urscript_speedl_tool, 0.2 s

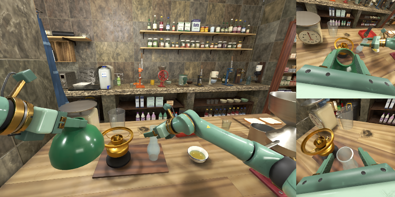R 20 329 516, -62 55 57, 68 0 73, 76. L -218 169 316, 28 52 81, 95 0 -32, 56. Base. Head -23 17. Camera 489, 0 30 96, 100 0 0

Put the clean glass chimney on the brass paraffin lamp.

speedl(in_tool([0.000, 0.000, 0.000, 0.00, 0.00, 0.00]), a=5) # right
rq_move(172) # right
speedl(in_tool([0.000, 0.000, 0.000, 0.00, 0.00, 0.00]), a=5) # left
rq_move(148) # left
set_base([0.000, 0.000, 0.00])
set_head([0.00, 0.00])
